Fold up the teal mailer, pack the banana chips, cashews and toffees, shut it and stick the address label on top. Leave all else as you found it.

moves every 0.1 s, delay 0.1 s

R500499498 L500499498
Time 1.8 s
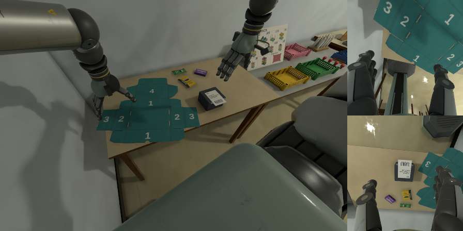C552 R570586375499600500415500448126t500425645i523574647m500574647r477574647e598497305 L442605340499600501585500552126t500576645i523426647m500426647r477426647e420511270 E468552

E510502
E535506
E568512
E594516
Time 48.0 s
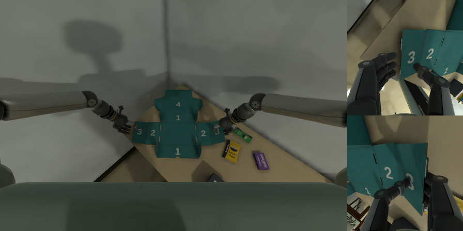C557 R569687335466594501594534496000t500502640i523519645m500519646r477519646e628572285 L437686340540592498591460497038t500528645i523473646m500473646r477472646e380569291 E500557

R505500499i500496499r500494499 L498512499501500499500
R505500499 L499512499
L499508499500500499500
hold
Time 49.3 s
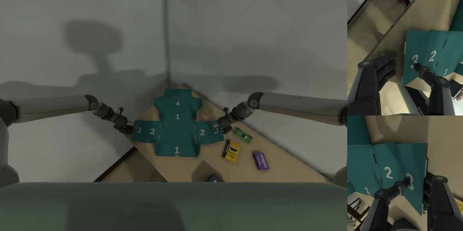C557 R566687338466594501594534496000t500502641i523519645m500519646r477518646e626573287 L437692343547588498588453497039t500529645i523473646m500473646r477472646e383574293 E500557

R494499503 L512500499i500499501r500500501
L512500498t500499501i500500501m500500501
L509499498t500496500i500504500m500504500r500503500
L506497498500500501500t500495500i500505500r500505500
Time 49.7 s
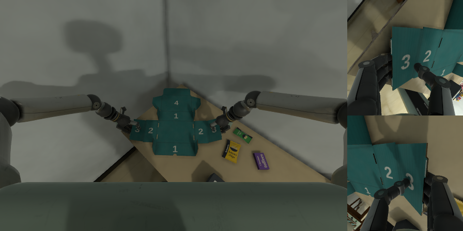C557 R565687339466594501594534496000t500502641i523519645m500519646r477518646e625573289 L441692343547588498588453497038t500529645i523473647m500473647r477473647e383575293 E500557

L503495499500500503500t500495500i500505500m500505500r500505500
L501494500500500503500t500495500i500505500m500505500r500505500
L500496499500500503500t500495500i500505500m500505500r500501500
L500496499t500495500i500505500m500505500r500499500
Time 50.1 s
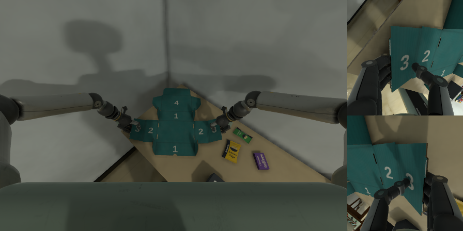C557 R565687339466594501594534496000t500502641i523519645m500519646r477518646e625573288 L442690343543590498590457497026t500523645i523479647m500479647r477478647e384573294 E500557

L500495499501500502500t500495500i500505500m500505500
L500495499501500503500t500495500i500505500m500505500
L500496499500500503500t500495500i500505500m500505500
L500496499500500503500t500495500i500506500m500505500
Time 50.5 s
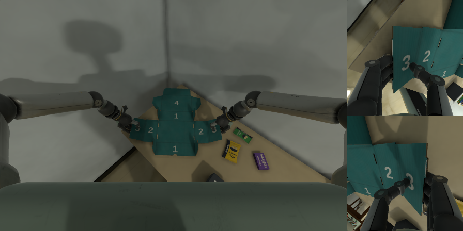C557 R565687339466594501594534496000t500502641i523519645m500519646r477518646e625573288 L442689343540592499592460497016t500517645i523484647m500484647r477476647e384572295 E500557

L500495499500500503500t500495500i500506500m500506500
L500495499500500503500t500495500i500503500m500506500
L500496499t500495500i500500499m500506500
L501496499500500502500t500495500m500501499e504495506
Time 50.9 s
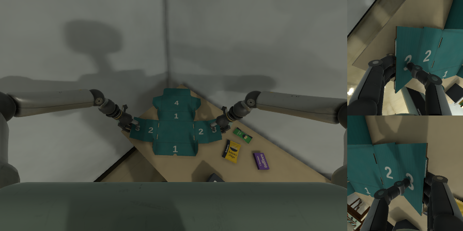C557 R565687339466594501594534496000t500502641i523519645m500519646r477518646e625573288 L442687343536593499593464497005t500512645i523488647m500489647r477476647e384571295 E500557

Re498498504 L501497499500500502500t500495500
Lt500496498i500504499m500505498r500503499
L499499499t500492496i500508498m500510497r500506499
L499499499t500487493i500510497m500513496r500508498
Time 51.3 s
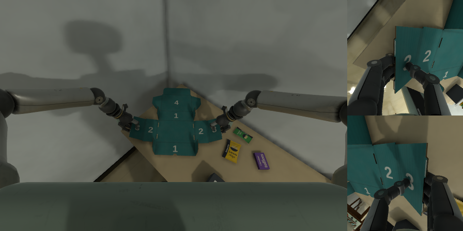C557 R565686339466594501594534496000t500502641i523519645m500519646r477518646e625572289 L442686343534594499594466497003t500509645i523488646m500489647r477478646e384568296 E500557

Lm500511496
Lt500487493i500508497r500505499
Lm500510496
R501499499
Lt500488494i500508497m500511496
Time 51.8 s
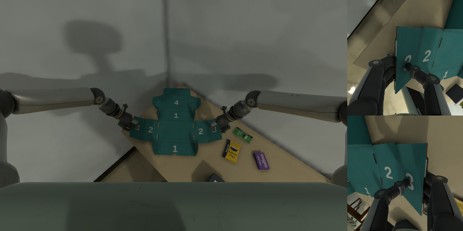C557 R565686339466594501594534496000t500502641i523519645m500519646r477518646e625572289 L442686343534594499594466497000t500508644i523490646m500490647r477485645e384568296 E500557

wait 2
R492500500500500492500t500507497i500497500m500496499r500494498 L511498499500501507500
R484502500500500483500 L521496500501501515500
R481501500499500480500 L524496501501501518500
R481501501499500481500i500494499m500494498r500492497 L524498500501501519500t500492496i500509497m500512495
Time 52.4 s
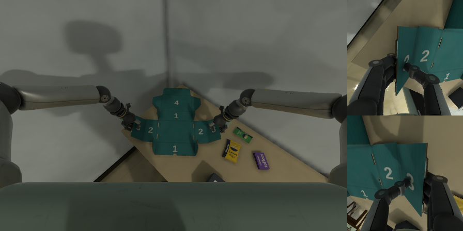C557 R562687339481598501598519496000t500504640i523520646m500520646r477519646e617571297 L446685344521598499598479497000t500505643i523490646m500490647r477486645e393567304 E500557

R482501501500500481500m500493498r500491497 L523498498501501520500
R484501500500500480500 L522501498500501520500
R484503500499500480500 L521505498500501520500
R483506500499500480500 L521508498501501521500
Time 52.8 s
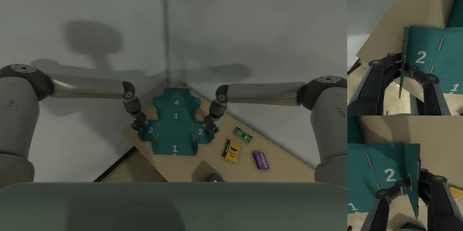C557 R557687339506600500600494495000t500504641i523519646m500519646r477519646e603572307 L453684344495600500600505496000t500505642i523490646m500490647r477486645e408566313 E500557

R483509500500500481500 L520512498501500521500
R485511500500500482500 L518514498500500519500
R490509500500500489500 L511511498500501511500
R496506500500500496500 L504506498500501504500
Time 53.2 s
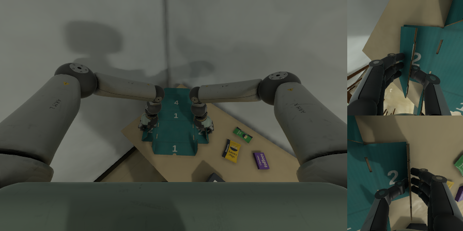C557 R550690340536593499593464496000t500502641i523519646m500519645r477519645e574577316 L462687344464593502593536496000t500508644i523491646m500491647r477486645e439573319 E500557

Rt500508495m500495499r500493498
hold
hold
R499503500e496499501
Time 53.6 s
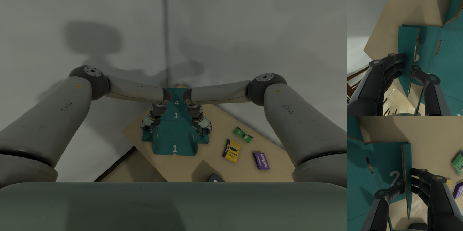C557 R550690340538592499592462496000t500502642i523519646m500519645r477518645e573578316 L462687344462592502592538496000t500509644i523491646m500491647r477486645e441573319 E500557

R497503500500500500500e491498502
R497503500e490499502
Rt500507496i500496499m500496499r500495499e493497502 L499502499499500498500t500491496i500505498m500508497
R501499499500501505500t500503499i500499500m500499500r500498500 L496499500499500495500t500497499i500502499m500503499
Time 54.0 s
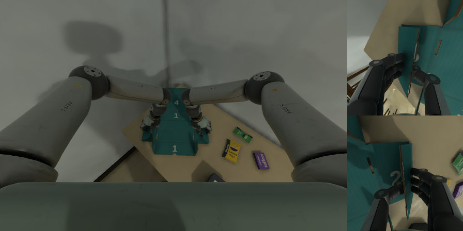C557 R550690340539592498592461496000t500501642i523519646m500519645r477519645e571576316 L462687343462592502592538496000t500509644i523491646m500491647r477486645e440573319 E500557

R505495499500501510500t500500499i500501500m500501500r500501500 L492495500499500491500t500501500i500499500m500499500
R509493499500500512500t500499500 L491493501499501489500r500499500
R509492499501500512500i500501500m500501500 L491492501499501488500t500501500i500499500m500499500r500498500
R508491499501500512500t500499500i500501500m500501500r500501500 L492490501500500488500t500501500i500499500m500499500
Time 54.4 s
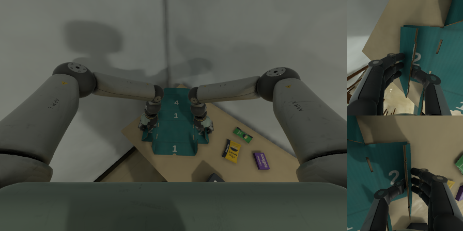C557 R552689339529596498596471495002t500501642i523520647m500520646r477520646e581572315 L460685343472596501596528496003t500510644i523490646m500490647r477486645e430569318 E500557

R509489498501500513500t500497500i500503500m500503500r500503500 L491489501500500488500t500503500i500497500m500497500r500496500
R511484497500500515500t500489501i500506500m500507500r500508500 L488486500499500486500t500509500i500492500m500491500r500492501
R512477498500500517500t500481503i500509500m500510501r500511501 L485481500499500483500t500512500i500489500m500488499r500488501
R512470497501500516500t500477503i500511500m500512501r500512501 L484473498500500483500t500514500i500488500m500488499r500486501
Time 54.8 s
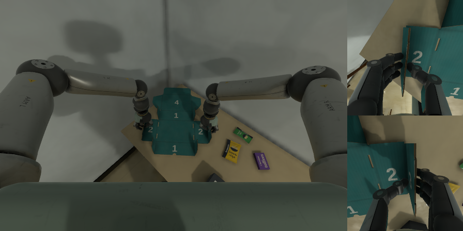C557 R556683339507600500600493495013t500495642i523525647m500525646r477525646e605565306 L455680344493600500600507495013t500515644i523484646m500484647r477480645e406563311 E500557

R510466496501501514500t500479502i500509500m500510501 L488467495501500485500t500503500i500499500m500499500r500497501
R499470496500508510500m500505500r500504500 L503469484505500489500t500503501i500499501m500500501r500497501
R487477498499517506500i500502500m500501500r500501500 L517476472510500494500t500504500i500497500m500498500r500496500
R477488500497525502500t500496500i500499500m500499500r500499500 L528486464514500498500t500506500i500495500m500495500r500494500e490499492
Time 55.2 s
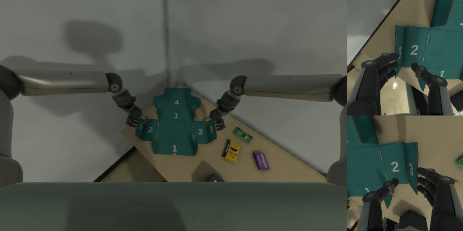C557 R557670338488599501598512486044t500473645i523534647m500535647r477535647e617560299 L454667340513599506599487494027t500523645i523478647m500478647r477472646e389558302 E500557

R470498502496530499500m500498500r500498500 L532495460516500500500r500496500e503503502
R467502503496531498500i500498500m500497500r500497500 L528504454517499503500r500499500
R468503503497530498500i500497500m500497500r500497500 L521510452516497505500t500502500r500501500
R473504501497526498500i500497500m500497500r500497500 L515512457514497505500i500499500r500502500
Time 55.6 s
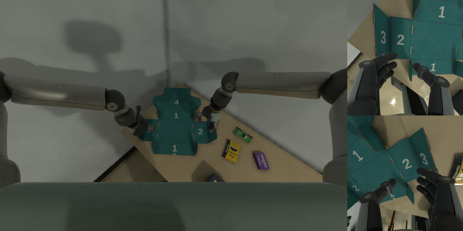C557 R544669339490599501583509445045t500471645i523533647m500533647r477533647e608564305 L466667322511595529599491492037t500528645i523474646m500474647r477467646e395563305 E500557

R478505501498522498500i500497500m500497500r500497500 L510511464512498505500r500503500
R481505500499519498500i500497500m500497500r500497500 L507510469510498506500r500504500e555533520
R476508501499522498500i500497500m500497500r500497500 L507506478507498504500e549529514
R471513501499527498500 L505501492504499501500r500503500e525513505
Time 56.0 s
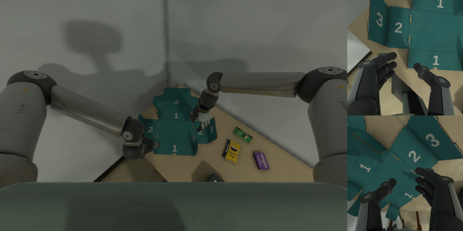C557 R534671340493600501560505420042t500471645i523530647m500530647r477530647e597569310 L471671307503589545600499494037t500529645i523473646m500473647r477470646e415576313 E500557

R466516501499530497500 L500500499
R464518502498531497500
R464521502498530497500
R468525501499528497500
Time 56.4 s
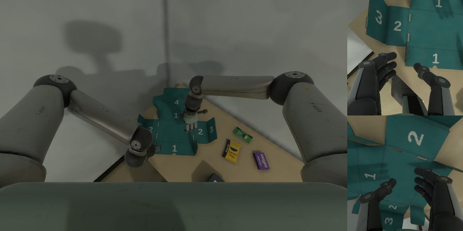C557 R520679341497600500520501402040t500471645i523528647m500529647r477528647e580578314 L471671307503588547600499495038t500529645i523473646m500473647r477472646e417576313 E500557

R478529500500521498500
R491531499500510499500 L501499498
R499526499
R501518499
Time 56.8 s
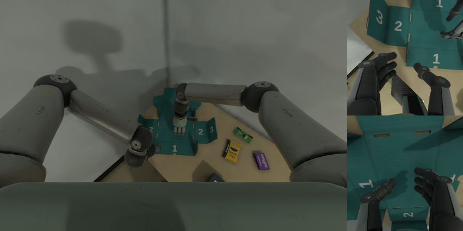C557 R512692342501600499495499400040t500471645i523528647m500528647r477528647e570586313 L471671307503588547600499495038t500529645i523473646m500473647r477473646e417576313 E500557

R500509500
Rt500499500m500499500
hold
R501507499
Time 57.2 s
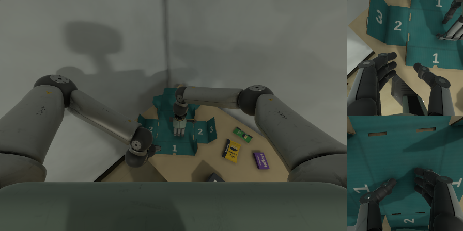C557 R512694343500600500495500400040t500471645i523528646m500529646r477528646e569587314 L471671307503588547600500495038t500529645i523473646m500473647r477473646e417576314 E500557

hold
Rt500499501i500499500
L501501500t500498500i500502500m500502500r500501500
L501508504t500495500i500505500m500505500r500505500
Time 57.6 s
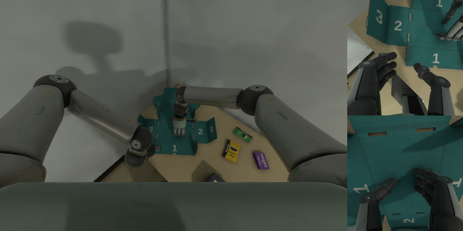C557 R512694343500600499495499400040t500471644i523529646m500529646r477528646e569587313 L471671307503588547600500495038t500529645i523473646m500473647r477473646e417576314 E500557

R500508499m500498500 L501515508r500504500
L501518509t500495500i500505500m500505500r500504500
Rt500498501 L501518509t500495500i500505500m500505500r500504500
L502518509t500496500r500504500
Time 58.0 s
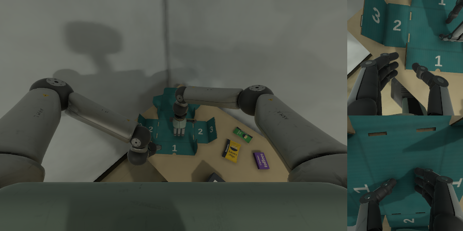C557 R512694343500600500495500400040t500471645i523528646m500529646r477528646e569587314 L472678311502588547600500495027t500524645i523478646m500479647r477477646e412579312 E500557

L502516508t500497500r500504500
Ri500498501 L501509505r500501500
Rm500498501r500499501 L500502502t500493498i500503499m500504499r500503499
Lt500501500i500499500m500501500r500499500
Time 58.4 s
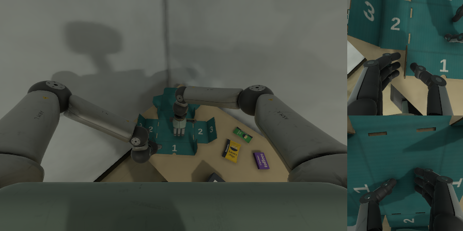C557 R512694343500600500495500400040t500471645i523528646m500528646r477528646e569587314 L472684314502588547600500495021t500520645i523481646m500482647r477481646e411579311 E500557

Lt500496499i500502500m500502500r500502500
R501508499t500498501 Lt500500501i500500501r500500501
Lt500497501i500504501m500504501r500504501
Lt500497501i500504500m500505500r500504500
Ri500499500 Lt500496501i500506500m500505500r500505500
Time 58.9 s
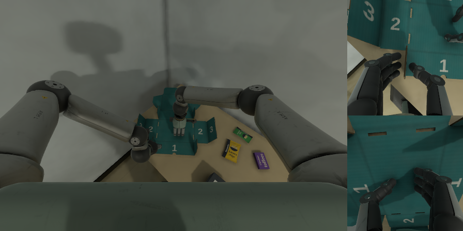C557 R512694343500600499495499400040t500471645i523528647m500528647r477528647e569587314 L472684314503588547600500495015t500517645i523483647m500484647r477482647e411579311 E500557

Lt500495500i500506500m500506500r500505500
Lt500495500i500505500m500505500r500505500
Rt500497501m500499500 Lt500494500i500506500m500506500r500505500
Lt500495500i500506500m500505500r500505500
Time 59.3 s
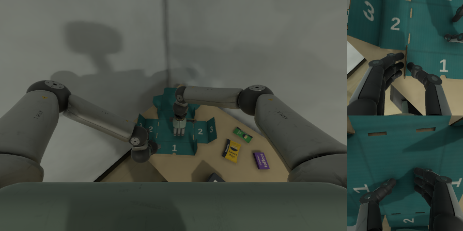C557 R512694343500600500495500400040t500471645i523528647m500528647r477528647e569587314 L472684314503588547600500495003t500512645i523490647m500491647r477488647e411579311 E500557

Lt500499500m500501500r500505500
Li500501499r500505500
Lt500489495i500506497m500507497r500504498
Rr500501500 Lt500481490i500509495m500511495r500507496
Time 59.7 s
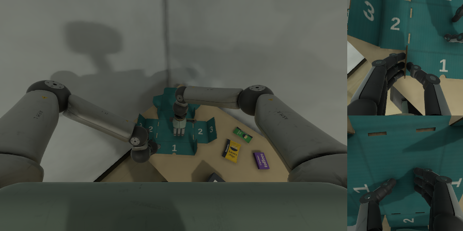C557 R512694343500600500495500400040t500470645i523528647m500528647r477528647e569587314 L472684314503588547600500495001t500511646i523493647m500493647r477493647e411579311 E500557

Lt500475486i500513494m500514493r500510494
Lt500477487m500513494
Ri500500501
Ri500500501 Lr500509496
Ri500501500
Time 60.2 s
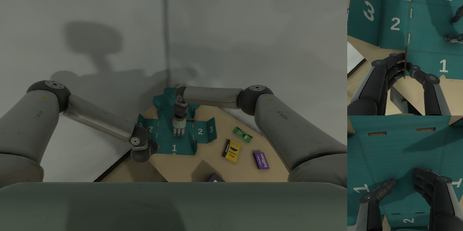C557 R512694343500600500495500400040t500471645i523528647m500528647r477528646e569587313 L472684314503588547600500495000t500509645i523493647m500494647r477494646e411579311 E500557

Ri500501500
Ri500501500 L501499500498501500500
Ri500500501m500499500 L501496504490501501500
L501494509481500501500
L501493512478500501500
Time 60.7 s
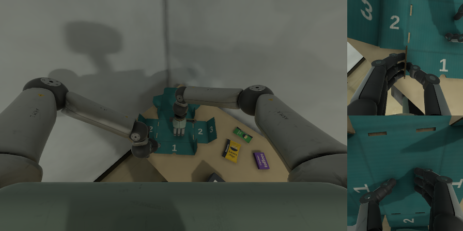C557 R512694343500600500495500400040t500471645i523528646m500528646r477528646e569587314 L472683315502594534600500495000t500509645i523494646m500494647r477494646e410575312 E500557

L501493513477501501500
L501495514477501501500
L502496516477501501500
L502497516477501502500
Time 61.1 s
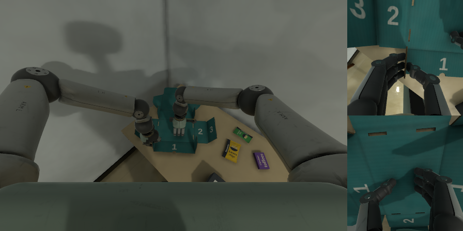C557 R512694343500600500494500400040t500470645i523528646m500528646r477528646e569587314 L472681320500600501600500495000t500509645i523494646m500494647r477494646e411569314 E500557

L502499517478500502500
Ri500501500m500500501 L502502518480500501500
L501504520483500500500
L502507522490500500500
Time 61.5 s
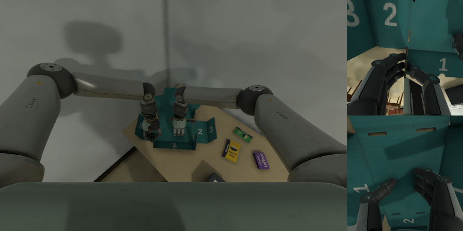C557 R511694343500600500494500400040t500470645i523528646m500528646r477528646e569587314 L473680327499596471600500495000t500509645i523494646m500494647r477494646e421569318 E500557

Rr500501501 L502510523
L502514522
Ri500501501 L502517520
Rt500497501r500502501 L501519517
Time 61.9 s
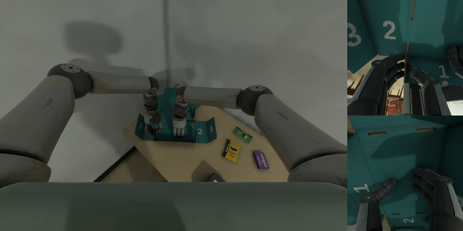C557 R511694343500600500494500400040t500470645i523528646m500528646r477528646e569587314 L474682334498595468600500495000t500508644i523492647m500493647r477494646e428571319 E500557

L501518513t500480489i500514493m500515493
Rm500501501 L500513507
hold
hold
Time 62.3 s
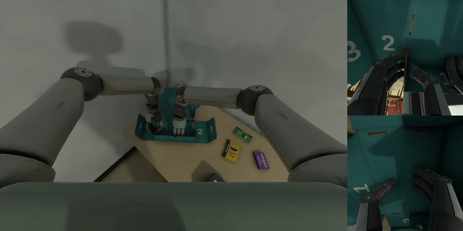C557 R511694343500600500494500400040t500470645i523528647m500528647r477528647e569587314 L474686339498595467600500495000t500508644i523492647m500493647r477494645e434574319 E500557

R503487497501500500500t500501500i500498500m500498500r500499500
R505467494t500503500r500498500e517481505
R506454489503500500500t500514496i500493498m500493498r500493498e522473506 Lt500479489m500514494
R507456479504500500500t500521493i500489497m500489497r500489497e521469506
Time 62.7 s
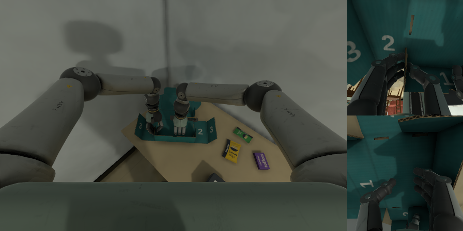C557 R513682340500600502494502400034t500474645i523525646m500525646r477526646e576580314 L474686338498594467600500495000t500508644i523492647m500493647r477494645e434573318 E500557

R504465468504501500500t500501500i500499500m500499500r500498500e514468506
R502476460504501499500e508476504
R500491463503500499500e503492501
R499503472r500502501e498502500
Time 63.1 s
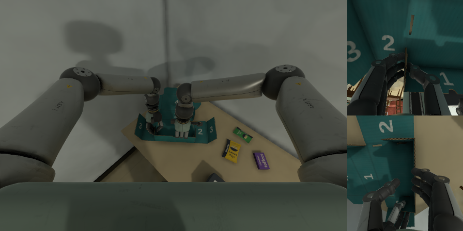C557 R514672325501600509493509401029t500477644i523523646m500523646r477523646e580571316 L474686338498595467600500495000t500508644i523492647m500493647r477494645e434574318 E500557

R498505486500500500500e498504500
R499502496
R500500499500500500500
hold
R500501500t500501501i500499501m500499501r500498500
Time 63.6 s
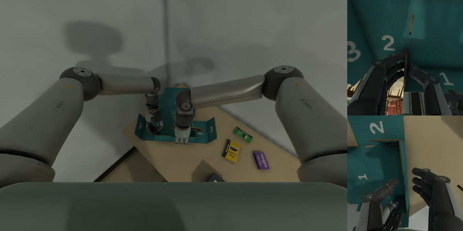C557 R513672322501600509493509401031t500475644i523524646m500524646r477524647e580572316 L474686338498595467600500495000t500508644i523492647m500493647r477494645e434573318 E500557

R500507500t500504501i500496501m500496501r500495500
R499513500501500500500t500504500i500495500m500495500r500495500
R499515499t500505500i500494500m500494500r500495500
R499515499501500500500t500503499i500498499m500498499r500499499
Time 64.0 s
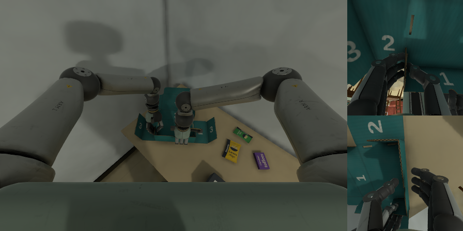C557 R513676322501600510493510401025t500478645i523520647m500520647r477520647e579574316 L474686338498595467600500495000t500508644i523492647m500493647r477494645e434573318 E500557

R499515500t500510497i500495498m500495498r500495498
R500514500501500500500t500503500i500497500m500497500r500498500
R500508499t500504499i500498500m500497500r500498500
Rt500509497i500495499m500494499r500495499
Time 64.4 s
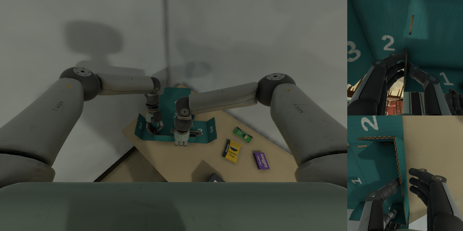C557 R513683322501599511493511401015t500484644i523516646m500516646r477516646e578578315 L474686338498595467600500495000t500508644i523492647m500493647r477494645e434573318 E500557

Rt500499500i500501500m500501500r500501500
Rt500497502i500500501m500500501r500500501
Rt500496502i500498501m500498501r500498501
Rt500497501
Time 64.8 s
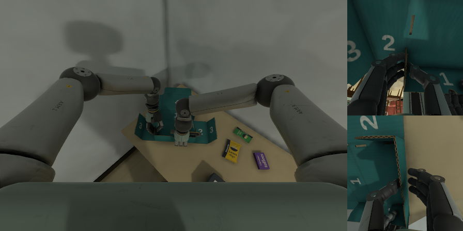C557 R513683322501599511493511401014t500484644i523516646m500515647r477515646e578578315 L474686338498595467600500495000t500508644i523492647m500493647r477494645e434573318 E500557

Ri500495500m500495500r500495500
Ri500495500m500495500r500495500
R499500500i500495500m500495500r500495500
Ri500495500m500494500r500495500
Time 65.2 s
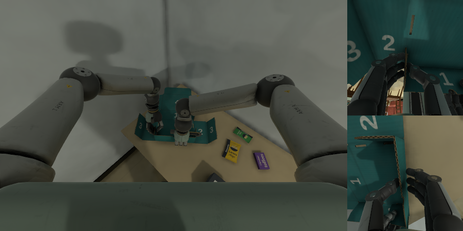C557 R513683322501599511493511401010t500482645i523509647m500509647r477509647e578578315 L474686338498595467600500495000t500508644i523492647m500493647r477494645e434573318 E500557

Ri500495500r500495500
Rt500504499i500499499m500498499r500499499
Rt500511497i500496498m500496498r500496498
Rt500519492i500492496m500492496r500492496
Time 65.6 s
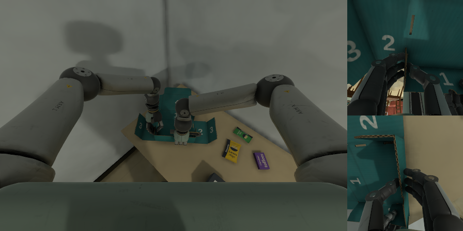C557 R513683322501599511493511401003t500485644i523505646m500505646r477505646e578578315 L474686338498595467600500495000t500508644i523492647m500493647r477494645e434573318 E500557

Rt500521490i500490496m500489495r500490496
Ri500491496m500489495r500491496
R500502499t500519491i500490496m500489495r500491496
R500504499
R500506500
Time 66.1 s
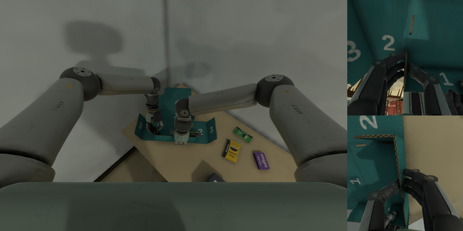C557 R513683322501599511493511401000t500488643i523504645m500503646r477503645e578578315 L474686338498595467600500495000t500508644i523492647m500493647r477494645e434573318 E500557

R500508500
R500510500
R500512500499500500500
R501512503496500500500
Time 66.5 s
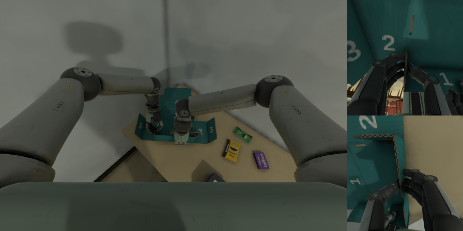C557 R513684323501599511493511401000t500488643i523503645m500503645r477503645e578579315 L474686339498595468600500495000t500508644i523492647m500493647r477494645e434574319 E500557

R501512506492500500500
R501511508490500500500
R501511510491500500500
R501511509495500500500
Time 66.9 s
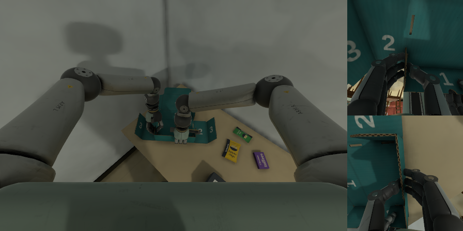C557 R513684324500600500494500400000t500489643i523504645m500504645r477504645e577578316 L474686340498595468600500495000t500508644i523492647m500493647r477494645e435574320 E500557

R501511506498501500500
hold
hold
L500500501500500500500
